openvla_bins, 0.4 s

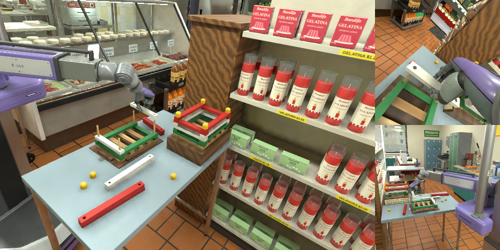R -214 -82 1084, -9 86 51, 60 -36 72, 19, tips 15 29 122, 23 64 123, 6 63 123, -8 29 64, -17 31 57. Base. Camera 656, 9 -86 -50

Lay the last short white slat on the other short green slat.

127 132 131 128 128 128 12 127 128 128 128 128 128 128 128 128 128 128 128 128 128 128 128 128 128
